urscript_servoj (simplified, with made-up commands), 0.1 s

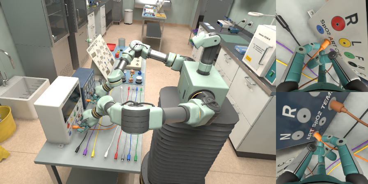R joints 103 15 -119 93 -145 71 77, 661 -54 907, 67 -2 -75, -75 2 -67, 15, tips 0 28 103, 9 2 144, -10 2 144. L joints 108 32 -126 101 -145 58 75, 662 183 910, 67 -1 -74, 74 -1 67, 24, tips 0 -29 103, 14 -7 147, -13 -8 146. Torso joints 308. Base. Camera 357 798 1614, 0 -82 -58, -100 -6 7
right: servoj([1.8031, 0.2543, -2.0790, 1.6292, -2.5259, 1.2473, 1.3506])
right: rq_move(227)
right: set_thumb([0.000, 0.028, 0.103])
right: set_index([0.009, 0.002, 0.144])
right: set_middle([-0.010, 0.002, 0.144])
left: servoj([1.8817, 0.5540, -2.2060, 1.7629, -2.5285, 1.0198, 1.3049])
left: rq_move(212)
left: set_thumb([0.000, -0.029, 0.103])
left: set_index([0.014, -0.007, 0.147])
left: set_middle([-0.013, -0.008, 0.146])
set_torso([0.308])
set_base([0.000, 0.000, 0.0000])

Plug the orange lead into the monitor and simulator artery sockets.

right: servoj([1.8039, 0.2549, -2.0791, 1.6308, -2.5261, 1.2484, 1.3511])
right: rq_move(193)
right: set_thumb([0.000, 0.029, 0.102])
right: set_index([0.022, 0.010, 0.142])
right: set_middle([-0.023, 0.010, 0.142])
left: rq_move(213)
